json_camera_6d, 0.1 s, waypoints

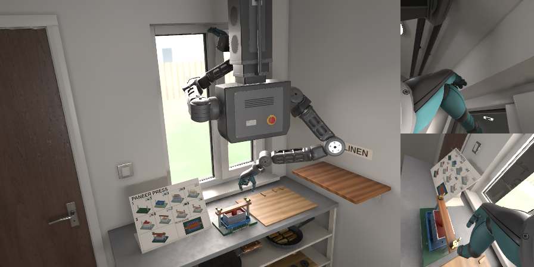R 275 328 1593, 7 96 28, -93 -4 37, 32, tips 15 14 124, 15 79 125, 6 43 74, -10 40 66. L 85 -569 1618, -72 -25 64, 35 67 65, 96, tips 15 12 123, 21 -106 124, 4 -106 125, -13 -107 122. Base. Camera 982, -7 -96 -28
{"right": {"position": [0.275, 0.328, 1.593], "rotation": [-0.366, 0.287, -0.886, -0.928, -0.036, 0.371], "gripper": 0.032, "thumb": [0.015, 0.014, 0.124], "index": [0.015, 0.079, 0.125], "middle": [0.006, 0.043, 0.074], "ring": [-0.010, 0.040, 0.066]}, "left": {"position": [0.085, -0.569, 1.618], "rotation": [0.595, -0.698, 0.398, 0.349, 0.670, 0.654], "gripper": 0.096, "thumb": [0.015, 0.012, 0.123], "index": [0.021, -0.106, 0.124], "middle": [0.004, -0.106, 0.125], "ring": [-0.013, -0.107, 0.122]}, "base": [0.000, 0.000, 0.000]}

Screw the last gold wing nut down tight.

{"right": {"position": [0.274, 0.313, 1.589], "rotation": [-0.389, 0.286, -0.876, -0.918, -0.042, 0.395], "gripper": 0.032, "thumb": [0.016, 0.014, 0.124], "index": [0.015, 0.078, 0.126], "middle": [0.006, 0.043, 0.074], "ring": [-0.010, 0.040, 0.066]}, "left": {"position": [0.085, -0.570, 1.618], "rotation": [0.594, -0.699, 0.398, 0.350, 0.670, 0.654], "gripper": 0.096, "thumb": [0.015, 0.012, 0.123], "index": [0.021, -0.106, 0.124], "middle": [0.004, -0.106, 0.125], "ring": [-0.013, -0.107, 0.122]}, "base": [0.000, 0.000, 0.001]}
